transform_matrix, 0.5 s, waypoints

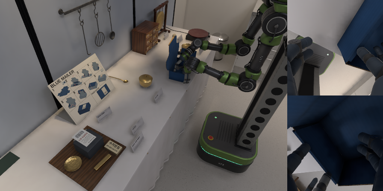R 545 32 73, 19 29 -94, -45 -82 -35, 85, tips 0 -54 144, 12 48 147, -12 48 147. L 476 122 84, 10 -21 -97, 43 -87 23, 79, tips 0 49 145, 12 -47 146, -12 -47 146. Base. Camera 263 1371 1006, 30 -68 -67, -91 -41 1
right matrix: 0.873 -0.450 0.189 0.545 -0.487 -0.823 0.291 0.032 0.024 -0.346 -0.938 0.073; gripper: 0.085; thumb: 0.000 -0.054 0.144; index: 0.012 0.048 0.147; middle: -0.012 0.048 0.147
left matrix: 0.896 0.432 0.101 0.476 0.443 -0.872 -0.207 0.122 -0.001 0.231 -0.973 0.084; gripper: 0.079; thumb: 0.000 0.049 0.145; index: 0.012 -0.047 0.146; middle: -0.012 -0.047 0.146
base: 0.000 0.000 0.000

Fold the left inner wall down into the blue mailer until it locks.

right matrix: 0.875 -0.471 0.110 0.537 -0.483 -0.852 0.201 0.027 -0.001 -0.229 -0.973 0.042; gripper: 0.070; thumb: 0.000 -0.022 0.144; middle: -0.012 0.047 0.147
left matrix: 0.896 0.432 0.100 0.475 0.443 -0.873 -0.205 0.128 -0.001 0.228 -0.974 0.062; gripper: 0.070; thumb: 0.000 0.048 0.145; middle: -0.012 -0.047 0.147
